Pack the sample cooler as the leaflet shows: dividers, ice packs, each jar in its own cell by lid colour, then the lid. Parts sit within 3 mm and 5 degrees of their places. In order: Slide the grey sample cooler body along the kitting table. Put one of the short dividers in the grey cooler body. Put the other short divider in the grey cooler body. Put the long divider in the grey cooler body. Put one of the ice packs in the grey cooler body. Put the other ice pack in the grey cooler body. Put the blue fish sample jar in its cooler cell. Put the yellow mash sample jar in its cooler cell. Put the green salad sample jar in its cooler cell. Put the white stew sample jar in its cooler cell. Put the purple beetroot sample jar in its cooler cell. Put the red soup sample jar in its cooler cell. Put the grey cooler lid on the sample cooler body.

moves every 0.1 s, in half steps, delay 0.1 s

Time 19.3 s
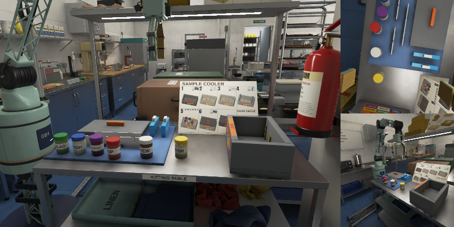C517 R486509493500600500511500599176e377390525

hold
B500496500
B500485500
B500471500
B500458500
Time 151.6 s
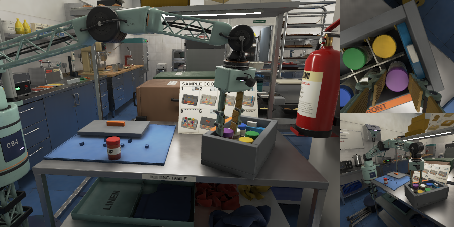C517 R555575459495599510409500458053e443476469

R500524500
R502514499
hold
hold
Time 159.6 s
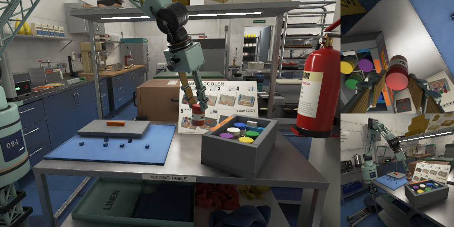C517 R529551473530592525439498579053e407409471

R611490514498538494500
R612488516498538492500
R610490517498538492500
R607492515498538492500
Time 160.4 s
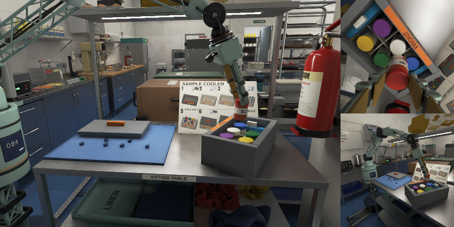C517 R574547479537593505489499599053e429437483

R575516509498524492500
R556524508498518494500
R536522503500512492500
hold
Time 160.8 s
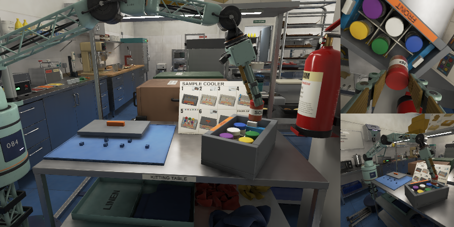C517 R589550481538592497507500600053e440459488

hold
hold
hold
hold
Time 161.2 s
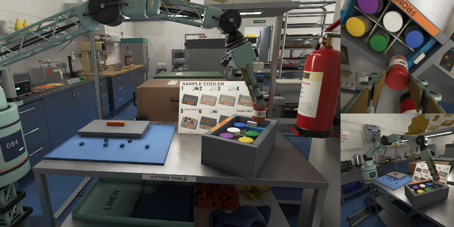C517 R591551481541591496510500600053e440459489

R501524498498498501500
R501550498
R504572499
R502568499
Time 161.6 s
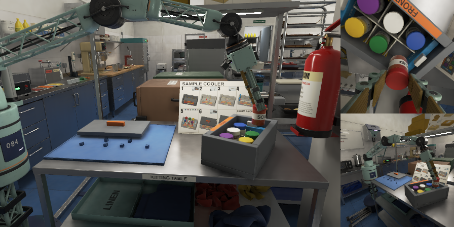C517 R592557481540592496509500600053e441462488

R500564500
R498570501
R498556501
R498540501
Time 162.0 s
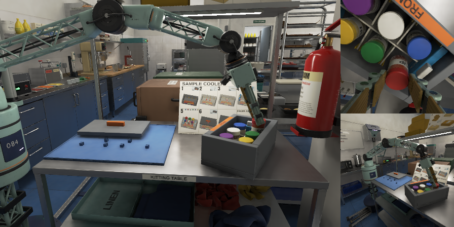C517 R592572481540591496509501600053e443468488

R500530500
R500526500
R500514500
hold
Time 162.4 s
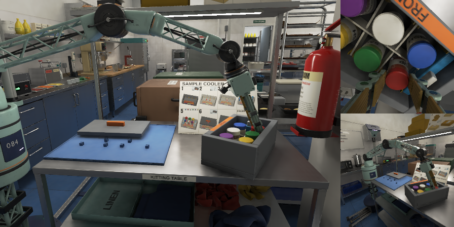C517 R592579481540591496509501600053e444471488

R500504500
hold
R500504500500500500510
R500504500499500502507
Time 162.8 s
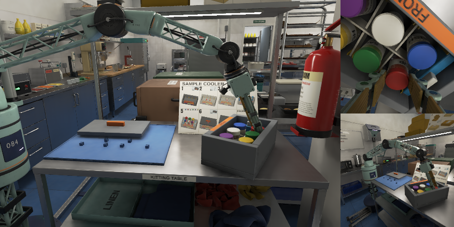C517 R592579481541591496509501600053e443471488

hold
R502500499500500500500
hold
hold
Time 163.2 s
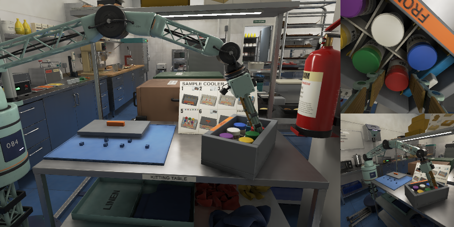C517 R592580481540591496509501600060e444472489

hold
hold
R489472505
R473446509501500504500
